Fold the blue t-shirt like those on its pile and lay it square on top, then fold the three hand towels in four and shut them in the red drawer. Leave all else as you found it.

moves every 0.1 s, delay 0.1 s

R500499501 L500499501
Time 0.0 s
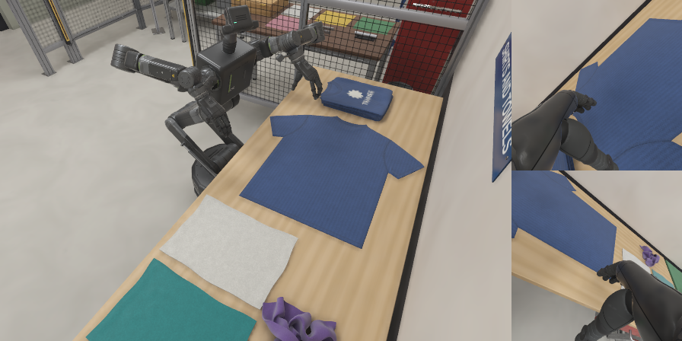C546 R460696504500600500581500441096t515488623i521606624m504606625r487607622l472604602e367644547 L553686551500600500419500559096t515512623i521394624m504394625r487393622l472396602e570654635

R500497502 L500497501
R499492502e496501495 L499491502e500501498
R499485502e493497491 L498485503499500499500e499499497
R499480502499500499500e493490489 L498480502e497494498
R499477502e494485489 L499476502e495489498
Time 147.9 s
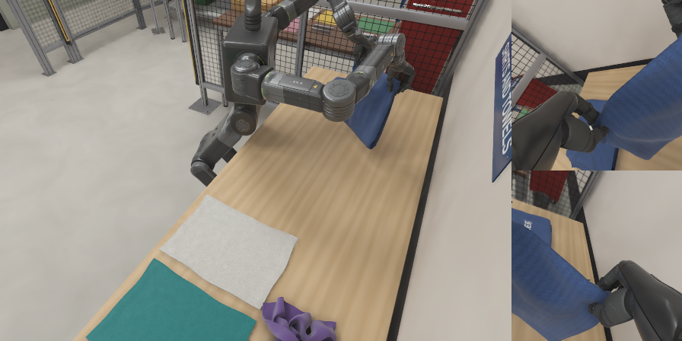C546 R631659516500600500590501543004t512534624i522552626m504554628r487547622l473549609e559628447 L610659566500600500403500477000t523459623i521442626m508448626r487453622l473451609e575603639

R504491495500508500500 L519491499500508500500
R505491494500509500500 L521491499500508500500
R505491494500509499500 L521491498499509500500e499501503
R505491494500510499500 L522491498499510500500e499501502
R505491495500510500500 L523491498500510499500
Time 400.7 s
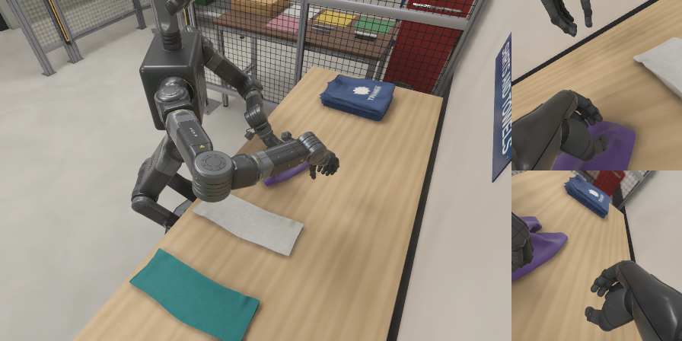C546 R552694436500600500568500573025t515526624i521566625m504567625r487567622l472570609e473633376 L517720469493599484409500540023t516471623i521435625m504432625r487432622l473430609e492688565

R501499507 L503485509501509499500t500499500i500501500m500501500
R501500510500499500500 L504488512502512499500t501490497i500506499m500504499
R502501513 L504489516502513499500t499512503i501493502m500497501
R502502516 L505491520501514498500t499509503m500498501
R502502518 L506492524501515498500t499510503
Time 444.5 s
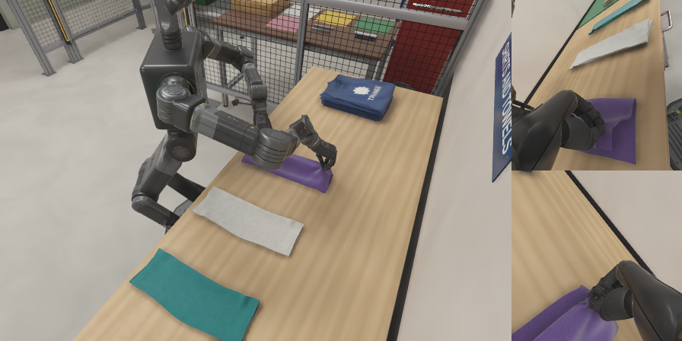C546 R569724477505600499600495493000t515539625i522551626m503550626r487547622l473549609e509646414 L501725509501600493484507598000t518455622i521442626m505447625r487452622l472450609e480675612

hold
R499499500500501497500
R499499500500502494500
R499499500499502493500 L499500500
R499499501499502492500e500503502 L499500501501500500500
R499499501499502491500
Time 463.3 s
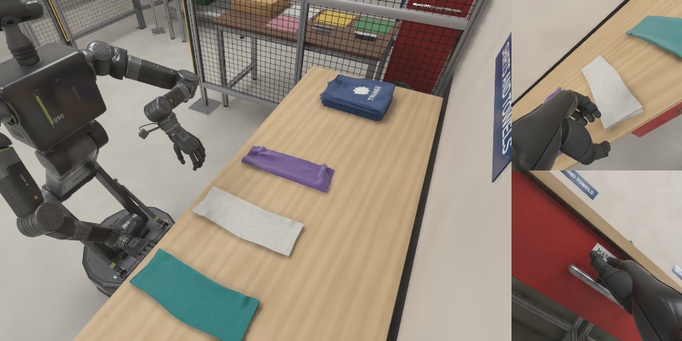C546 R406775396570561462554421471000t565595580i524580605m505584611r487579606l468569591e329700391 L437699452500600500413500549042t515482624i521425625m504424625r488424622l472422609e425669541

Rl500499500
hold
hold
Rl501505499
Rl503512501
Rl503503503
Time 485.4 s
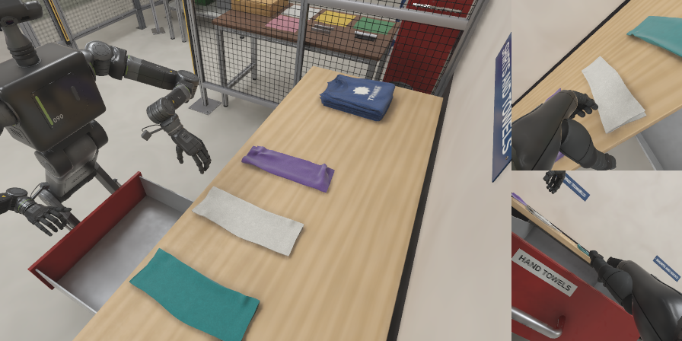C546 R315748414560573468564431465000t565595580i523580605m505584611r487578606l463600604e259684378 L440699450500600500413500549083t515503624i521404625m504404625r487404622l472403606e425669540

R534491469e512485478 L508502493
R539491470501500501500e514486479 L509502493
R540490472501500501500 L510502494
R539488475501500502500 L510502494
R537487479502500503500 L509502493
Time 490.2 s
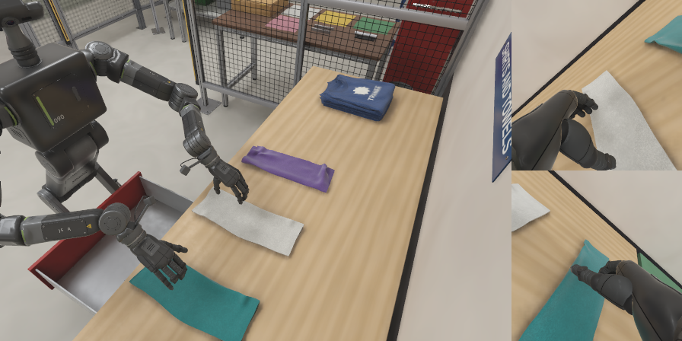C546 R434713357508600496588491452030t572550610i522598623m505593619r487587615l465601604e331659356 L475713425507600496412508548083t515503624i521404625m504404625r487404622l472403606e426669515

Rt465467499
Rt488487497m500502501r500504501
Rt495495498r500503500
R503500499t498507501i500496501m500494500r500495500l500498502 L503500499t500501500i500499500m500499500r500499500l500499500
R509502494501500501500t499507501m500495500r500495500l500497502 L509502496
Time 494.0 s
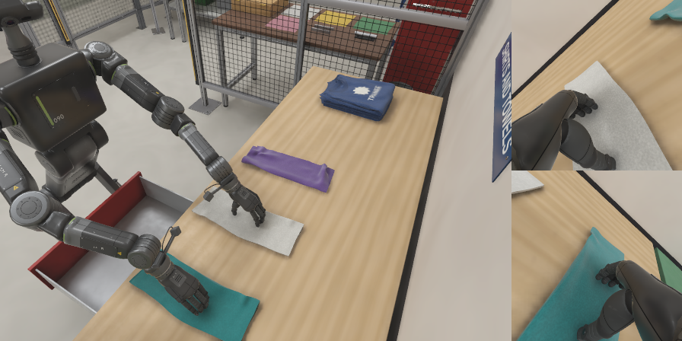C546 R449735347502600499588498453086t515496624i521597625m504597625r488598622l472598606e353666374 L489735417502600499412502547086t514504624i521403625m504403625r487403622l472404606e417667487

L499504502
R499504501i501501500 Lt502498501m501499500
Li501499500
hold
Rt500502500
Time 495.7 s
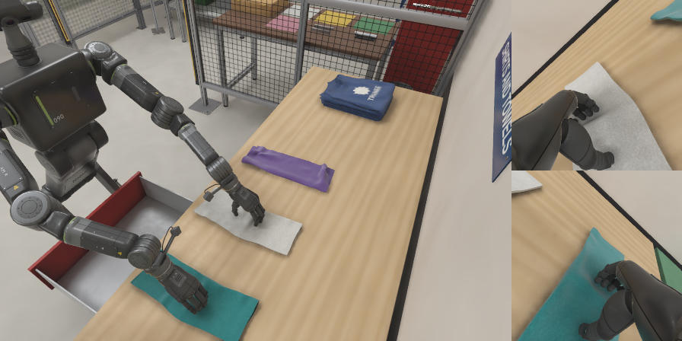C546 R449735347502600499588498453071t515501624i521587625m504588625r488586622l472589609e353666374 L489735417502600499412502547070t515497624i521412625m504412625r488412622l474418611e417666486

Ri500496499m500495500r500495500l500496500 Lt500492501i500506501m500505501r500505500
R498504501i500496500m500495500r500495500l500497500 L499505502i500505500m500505500r500505500
Ri500495500m500495500r500495500l500496500 Lm500505500r500505500
Ri500495500m500495500r500495500l500497500 L498505502i500504500m500505500r500505500
R499505500i500495500m500495500r500495500l500497500 Li500505500m500505500r500505500
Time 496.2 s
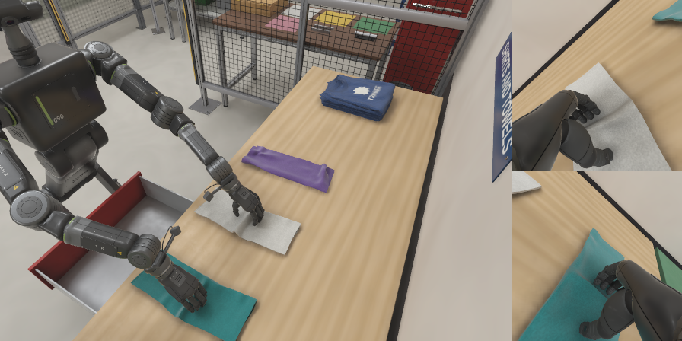C546 R449735347502600499588498453064t514503624i521582625m504582625r488578622l473582610e353666374 L489735417502600499412502547060t514493624i521418625m504418625r488419622l473410609e417666486

Ri500495500m500495500r500495500l500497500 L499504502i500505500m500505500r500505500
Ri500495500m500495500r500495500l500497500 Lt501500500i500505500m500505500r500505500
Ri500495500m500495500r500495500l500497500 L499505502i500505500m500505500r500505500
R498504501t501506500i500495500m500496500r500495500l500497500 Li500505500m500505500r500506500
Rt501501500i500495500m500496500r500495500l500496500 Li500506500m500505500r500506500
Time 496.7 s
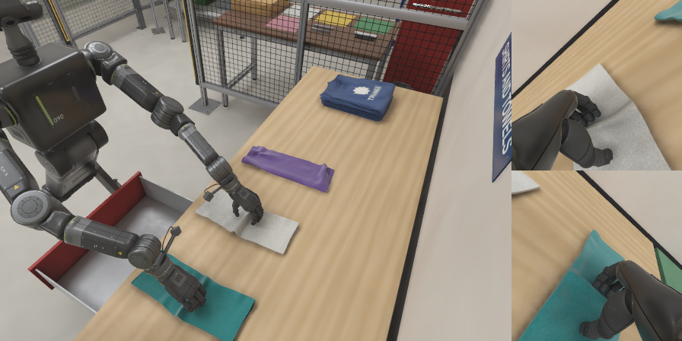C546 R449735347502600500588498453058t514503624i521576625m504576625r488571622l472577610e353666375 L489735417502600499412502547054t514493624i521423626m504424625r488427622l473410609e417666486

Ri500495500m500496500r500495500 Li500506500m500505500r500506500
Ri500495500m500496500r500495500l500496500 Li500506500m500505500r500506500
Ri500494500m500496501r500495500l500496500 Li500506500m500505500r500506500
Ri500494500m500496501r500495500l500496500 Li500507499m500505500r500506500
Ri500494499m500496500r500494500l500495500 Li500507499m500505500r500506500
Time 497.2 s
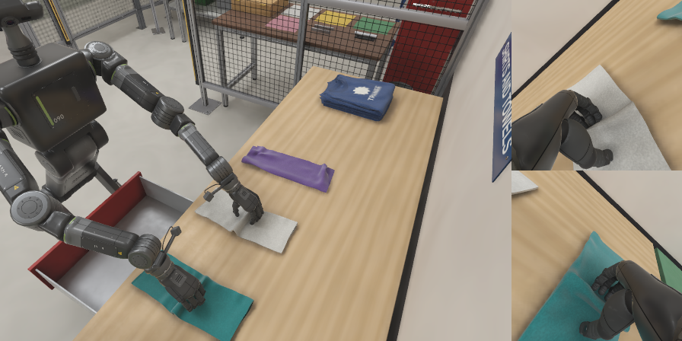C546 R449735347502600499588498453052t514503624i521570626m504570625r488564622l472571610e353666374 L490735417502600499412503547048t514494624i521430626m504431625r488436622l472410609e417666486

Ri500493500m500495500r500494500l500495500 Li500506500m500505500r500506500
R498505501i500494500m500495500r500494500l500494500 Lm500504500r500506500
Ri500494500m500496500r500494499l500494500 Li500505500m500504500r500506499
Ri500492499m500495500r500494499l500494500 Li500507499m500504500r500506499
R497505501i500493499m500495500r500494499l500494500 Lm500504500r500506500
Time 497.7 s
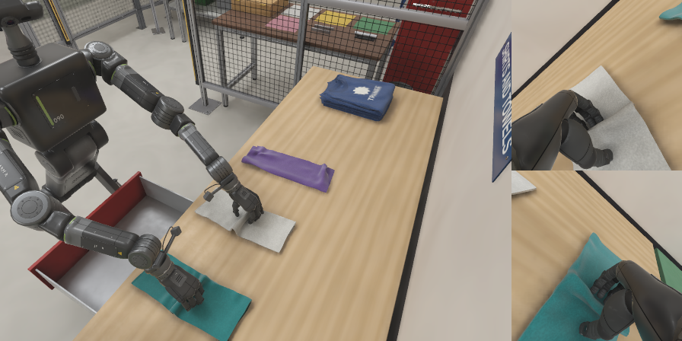C546 R449735347502600499588498453045t514503624i521563626m504563625r488556622l472563610e353666374 L490735417502600499412503547041t514493624i521437626m504438625r488445622l472410609e417666486

Ri500493499r500495500l500494500 Li500506500m500504500r500505500
Ri500494499m500496500r500495500l501494500 Lm500504500r500505500
Ri500495500m500496501l501494500 Li500505500m500504501
Ri500495500m500496501l501494499 Li500507499m500504500
Ri500495500m500496500l500495499 Lm500504500
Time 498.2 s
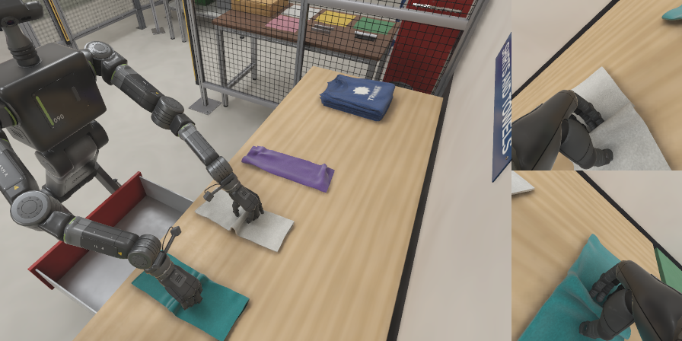C546 R449735347502600499588498453037t515503624i521555626m504556625r488548622l472554610e353666374 L490735417502600499412502547034t514493624i521444626m504444625r488452622l472410609e417666486

Ri500494499m500495500 Li500506499m500505500
Ri500494498m500495500 Li500505499
Rm500495500 Lm500504500
Rt501519500i499496499m500498499 Lt501494500
Rt502537495i498489495m500495497 Lt502476498i499507497m500503498
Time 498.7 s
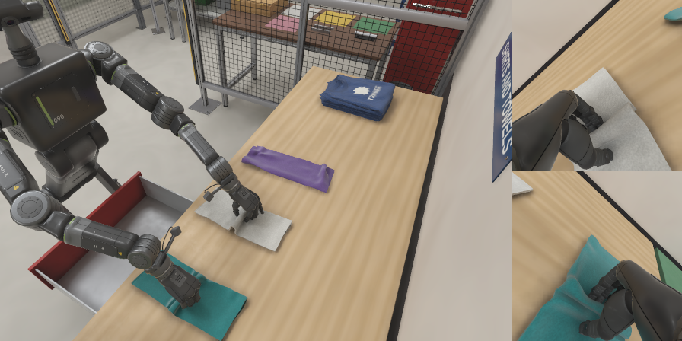C546 R449735347502600499588498453030t515503624i521548624m504549625r488547622l472549609e353666374 L490735417502600499412502547027t514493624i522452625m504450625r488453622l472410609e417666486

Rt504553486i497480489m501490494 Lt503459492i498515493m500507496l500501500
Rt505552481i498478487m502486493 Lt505449483i497521488m501511494l500502501
Lt505456483i497520489m501513495
Rt504544482 Lt505459483i498521488l500502501
Rt504545481i497479488 Lt505458482
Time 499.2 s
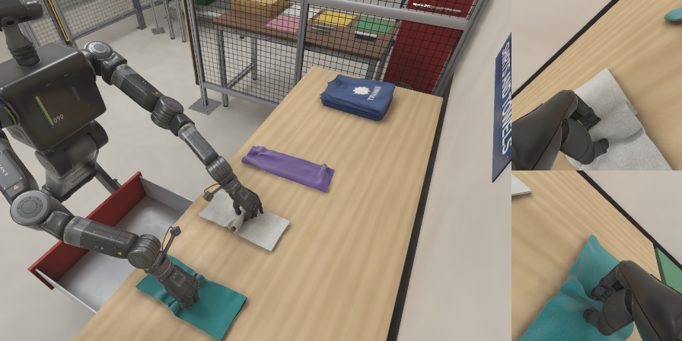C546 R449735347502600499588498453010t516522624i521545624m503547625r488548622l472549609e353666374 L489735417502600499412502547007t514477624i520456623m504454624r488453622l472411609e417666486

Lt506456481i497520488m501510494l501500500
Rt504546481
Rt504546480 Lt506455480
hold
L499505502
R499504501
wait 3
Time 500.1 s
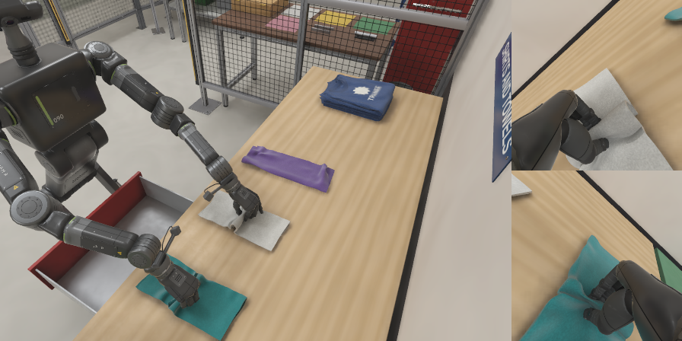C546 R449735347502600499588498453009t517523624i521546624m503547625r488548622l472549609e353666374 L490735417502600499412502547006t515477624i521455624m504455624r488453622l473412610e417666486

hold
L498504501
hold
L499505502
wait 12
R498495500 L499494502
R498485500 L498484502
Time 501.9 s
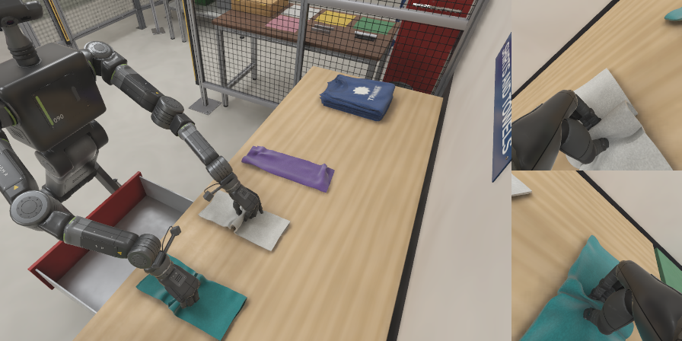C546 R449735347502600499588498453009t517523624i521546624m503547625r488548622l472549609e353666374 L489735417502600499412502547006t515476624i521455624m504455624r488453622l473412610e417666486

R498476501t504546479 L498477502
R498471502m503487493 L497472502
R497468502500501500500 L497469503
R497468502 L497468503500500501500
R497468501 L497468502
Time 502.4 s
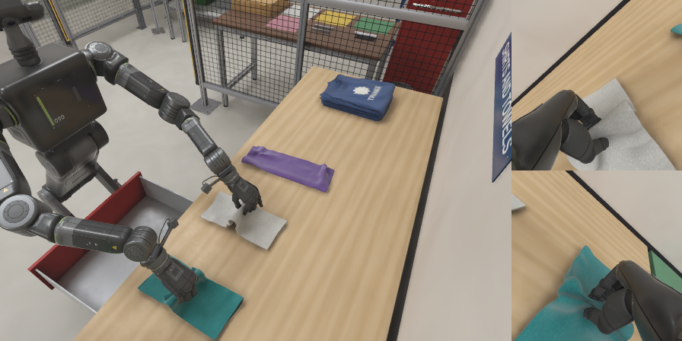C546 R449724347502600499588498453008t517523624i521546624m503548626r488548622l472549609e349662368 L489723417502600499412503547006t515476624i521455624m504455624r488453622l473412610e422666495

R497466501 L497466502
R495463502e496483490 L495463503
R494461503e495481490 L493462503
R493462504 L492463504
R491466504 L491466504
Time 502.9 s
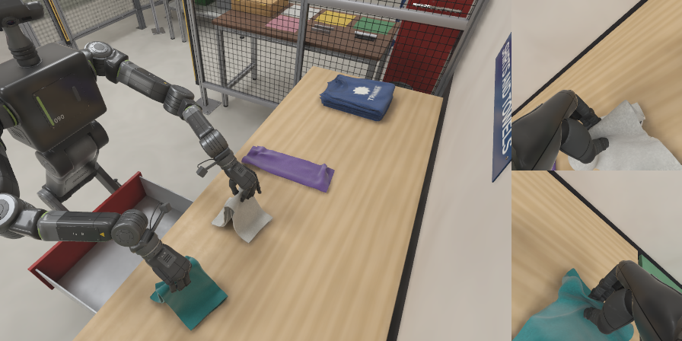C546 R447705347502600499588498452008t517523624i521546624m503548626r488548622l472549609e345654362 L487705418502600499412502547006t515476624i521455624m504455624r488453622l473412610e426661500

R489472504500500501500 L489473505e506491507
R487479504 L486479505500500501500e506492508
R482484504501500502500 L481484506501500502500
R475486505 L475486506501500502500
R467488505501500502500 L468487507501500502500
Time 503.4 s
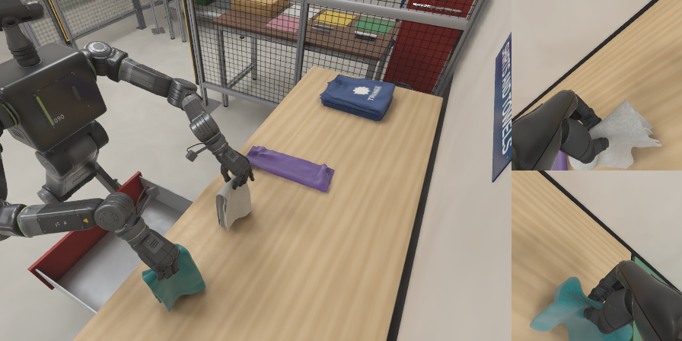C546 R440692349500600499588499452008t517523624i521546624m503548626r488548622l472549609e339649357 L480692420501600499412501547006t515476624i521455624m504455624r488453622l473412610e429657505

R461489505501500502500 L463489509501500503500
R459491506502500503500 L460491509502500503500
R458492507502500503500e466493487 L459493509
R460495507502500503500 L460496510501500502500
R462497507 L463498510501500503500
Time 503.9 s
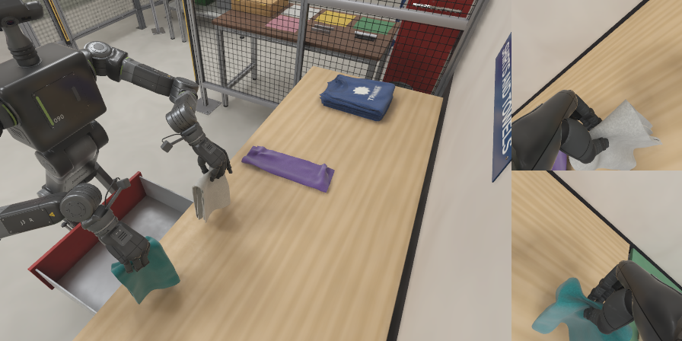C546 R420687352497600501588503452008t517523624i521546624m503548626r488548622l472549609e322647350 L461687424498600501412497547006t515476624i521455624m504455624r488453622l473412610e429660511

R464499508502500503500 L465498510502500503500
R467500507 L467500510502500503500e499503503
R468501507501500503500 L468502510501500503500
R469501508501500503500 L469503509501500503500
R469503508502500503500 L469504509502500503500
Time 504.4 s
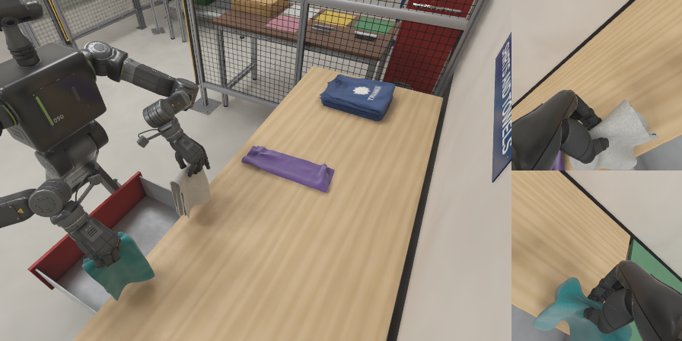C546 R402687355494600503588507452008t517523624i521546624m503548626r488548622l472549609e306646347 L442687429494600503412493547006t515476624i521455624m504455624r488453622l473412610e428663514

R470504508 L470504509
R471505508501500502500 L471505510501500502500
R473506508501500503500 L473506510501500502500e498506502
R474506508 L474506510501501502500e501500503
R475507508501500502500 L476507509501501502500e503495503
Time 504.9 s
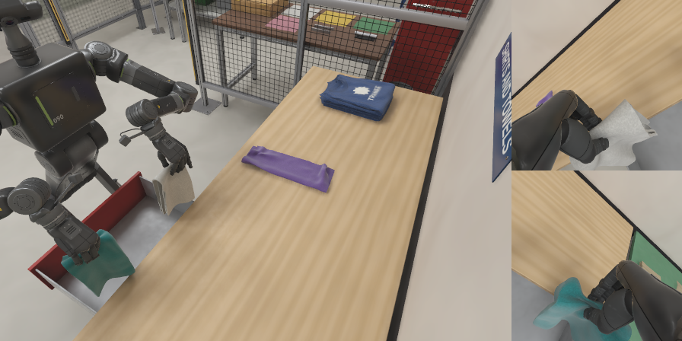C546 R386690359490599505587511452008t517523624i521546624m503548625r488548622l472549609e293644346 L426690434491599505412490546006t515476624i521455624m504455624r488453622l473412610e427668515

R476507507501500502500 L477507509501500502500e503493503
R479507506501500502500 L479507508501500502500e503492502
R487504504 L487504505e502495501
R496501503501500501500 L495501503
hold
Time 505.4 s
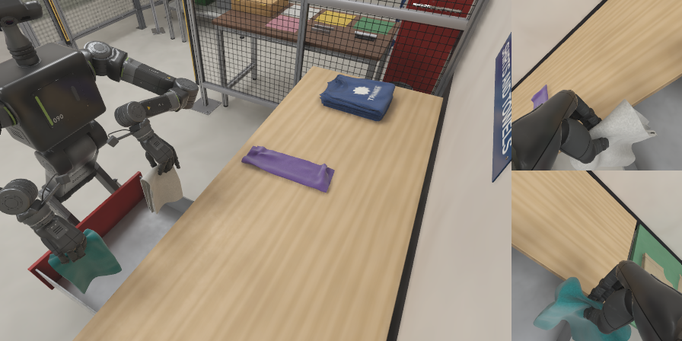C546 R374694361488599506587513453008t517523624i521546624m503547625r488548622l472549609e283642347 L415694437488599506413487547006t515476624i521455624m504455624r488453622l473412610e428665517

R501499501
L501499501500500501500
L500499501
hold
hold
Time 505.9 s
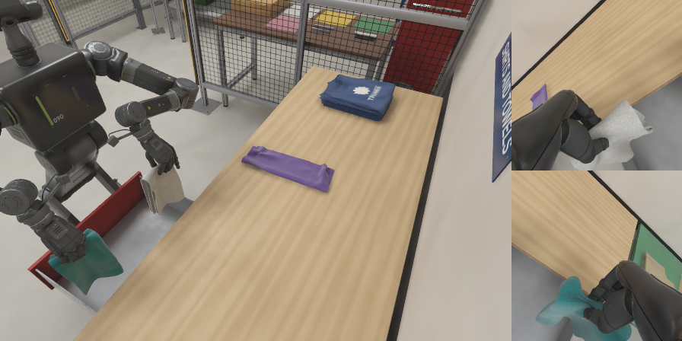C546 R375694361488599507587514453008t517523624i521546624m503547625r488548622l472549609e283642347 L415694437487599506413486547006t515476624i521455624m504455624r488453622l473412610e428665517

hold
hold
hold
hold
hold
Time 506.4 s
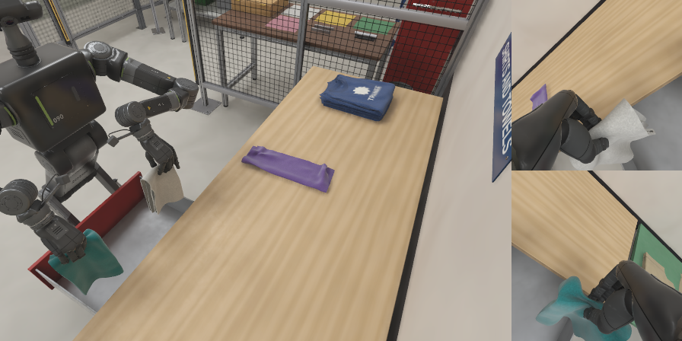C546 R375694361488599506587514453008t517523624i521546624m503547625r488548622l472549609e283642347 L415694437487599506413486547006t515476624i521455624m504455624r488453622l473412610e428665517

hold
hold
hold
hold
hold
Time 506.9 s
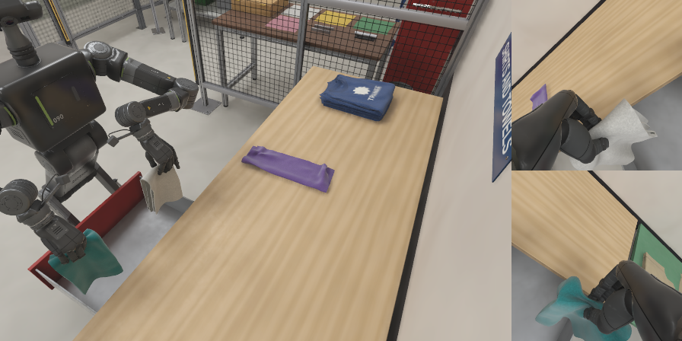C546 R375694361488599506587514453008t517523624i521546624m503547625r488548622l472549609e283642347 L415694437487599506413486547006t515476624i521455624m504455624r488453622l473412610e428665517

hold
hold
hold
hold
hold
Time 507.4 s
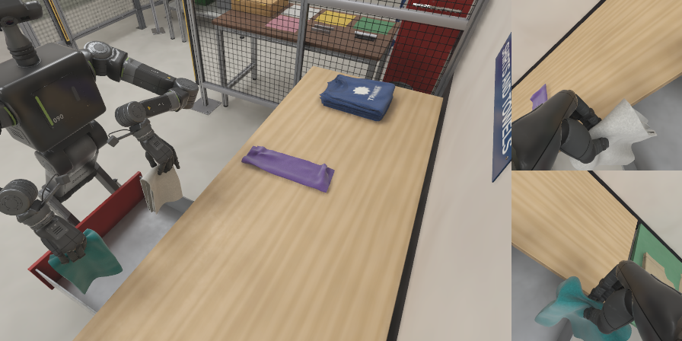C546 R375694361488599506587514453008t517523624i521546624m503547625r488548622l472549609e283642347 L415694437487599506413486547006t515476624i521455624m504455624r488453622l473412610e428665517

hold
hold
hold
hold
hold
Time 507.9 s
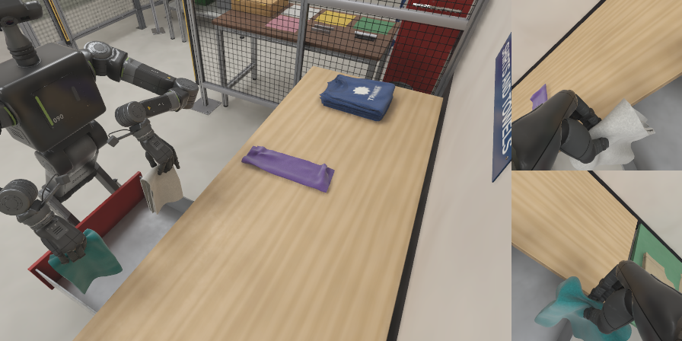C546 R375694361488599506587514453008t517523624i521546624m503547625r488548622l472549609e283642347 L415694437487599506413486547006t515476624i521455624m504455624r488453622l473412610e428665517

hold
hold
hold
hold
hold
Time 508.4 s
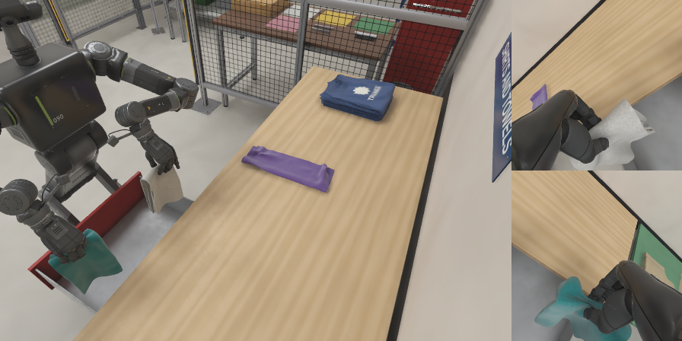C546 R375694361488599506587514453008t517523624i521546624m503547625r488548622l472549609e283642347 L415694437487599506413486547006t515476624i521455624m504455624r488453622l473412610e428665517

hold
hold
hold
hold
hold
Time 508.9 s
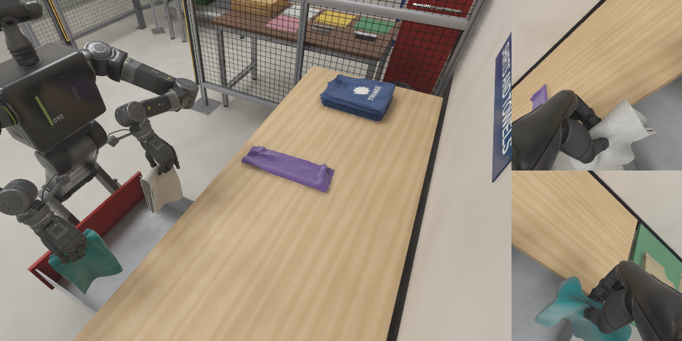C546 R375694361488599506587514453008t517523624i521546624m503547625r488548622l472549609e283642347 L415694437487599506413486547006t515476624i521455624m504455624r488453622l473412610e428665517

R493501507501500502500 L492502504501499501500e502495499
R487504512 L484505506501500502500e504491499
R484506515501500503500 L481506508501500503500e504490499
R483507515502500503500 L480507509502500503500e503491499
R484507515502500503500 L480508509502500503500e503491498
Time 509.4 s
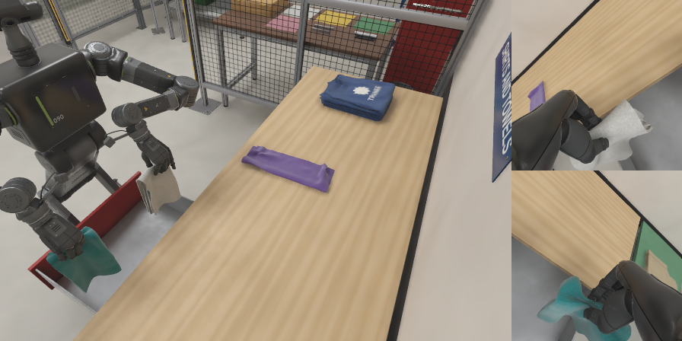C546 R370696365485599507587516453008t517523624i521546624m503547625r488548622l472549609e281642348 L410696439485599507413483546006t515476624i521455624m504455624r488453622l473412610e429662517

R483509515502500503500 L479510508501500503500e503491497
R482511516502500504500 L479511509502500503500e503492497
R482511515502500504500 L479511509502500503500e502493496
R482512514502500503500 L480512509502500504500e499501497
R482513513502500503500 L480514510502500504500e497509498
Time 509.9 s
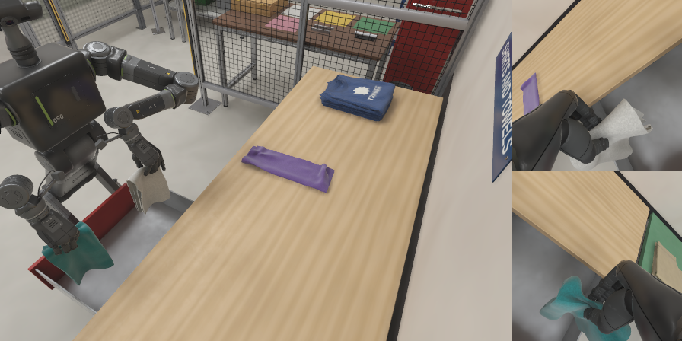C546 R361702373480597511586523454008t517523624i521545624m503547625r488548622l472549609e276641349 L399702443481598510414478546006t515476624i521455624m504455624r488453622l473412610e430658515

R481514513502500504500 L480515511502500504500
R481516513502499504500 L480516511501500503500
R480517513502500503500 L479517512501500503500
R479519512501500503500 L478519513502500503500
R478520512501500503500 L478521513502500503500
